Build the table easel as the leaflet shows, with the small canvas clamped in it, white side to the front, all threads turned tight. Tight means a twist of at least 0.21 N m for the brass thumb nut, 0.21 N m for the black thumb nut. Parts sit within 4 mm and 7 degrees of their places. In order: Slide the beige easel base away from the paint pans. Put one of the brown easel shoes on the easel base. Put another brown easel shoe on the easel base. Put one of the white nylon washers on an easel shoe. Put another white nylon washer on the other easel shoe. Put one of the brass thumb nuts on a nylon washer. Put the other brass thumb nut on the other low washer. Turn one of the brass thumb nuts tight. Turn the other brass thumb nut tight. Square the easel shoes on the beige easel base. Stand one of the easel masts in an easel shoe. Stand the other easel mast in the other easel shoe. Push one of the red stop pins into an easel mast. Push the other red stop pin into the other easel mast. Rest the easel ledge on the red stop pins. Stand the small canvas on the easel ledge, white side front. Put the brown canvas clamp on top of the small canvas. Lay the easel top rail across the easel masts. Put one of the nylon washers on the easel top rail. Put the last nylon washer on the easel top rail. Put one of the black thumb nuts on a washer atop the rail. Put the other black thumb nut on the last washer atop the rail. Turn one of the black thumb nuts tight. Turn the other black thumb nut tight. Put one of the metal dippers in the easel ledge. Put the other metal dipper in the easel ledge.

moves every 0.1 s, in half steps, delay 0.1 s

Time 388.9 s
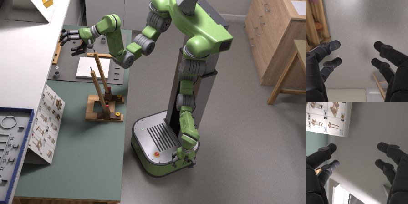C549 R417785575417554487449416481073t518455647i518545646m482545647r482456647e487823604 L577900484500600500600500497059t519538646i518462646m482462646r482538646e579858558

R427558588527506490500
R430562586531500489500
R432566584534494487500
R434570585536490484500
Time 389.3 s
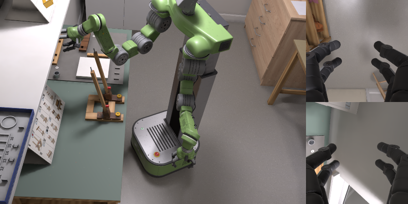C549 R401798594421561501442425469073t518455647i518545646m482545647r482456647e479828615 L577900484500600500600500497059t519538646i518462646m482462646r482538646e579858558

R439574587536486484500
R443576588534482483500
R445576588534478483500
R449578587533474481500
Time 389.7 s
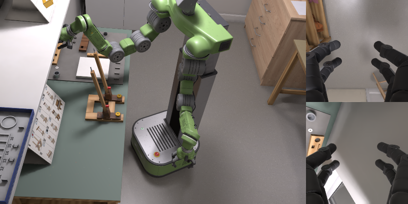C549 R388814612428569510438444445073t518455647i518545646m482545647r482456647e473833626 L577900484500600500600500497059t519538646i518462646m482462646r482538646e579858558

R455582586531472481500
R459584587529470481500
R463586589527468482500
R470586592525466482500
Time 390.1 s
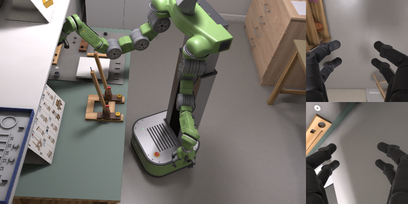C549 R377832630436576514445468423073t518455647i518545646m482545647r482456647e470838638 L577900484500600500600500497059t519538646i518462646m482462646r482538646e579858558

R474586591522466482500
R480588594520466483500
R487586595516466483500
R491582597514466486500
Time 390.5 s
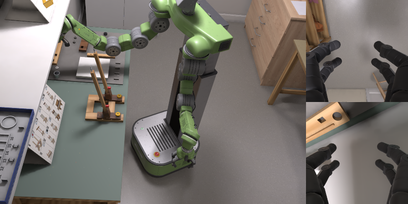C549 R371851649444582512464489407073t518455647i518545646m482545647r482456647e470843650 L577900484500600500600500497059t519538646i518462646m482462646r482538646e579858558

R493578600510468488500
R497570608509470493500
R500558613505472495500
R503542607502476498500
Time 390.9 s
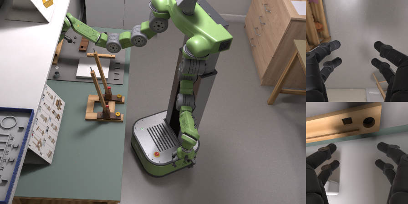C549 R370868670450586506487499401073t518455647i518545646m482545647r482456647e471846663 L577900484500600500600500497059t519538646i518462646m482462646r482538646e579858558

R502520591500484500500
R503508560500490502500
R502500528
hold
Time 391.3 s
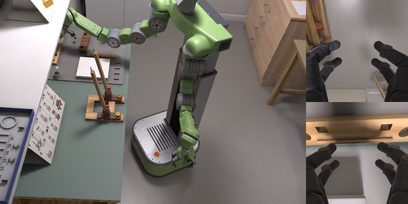C549 R369874689450587500500500400073t518455647i518545646m482545647r482456647e472846673 L577900484500600500600500497059t519538646i518462646m482462646r482538646e579858558

hold
hold
R502496500
hold
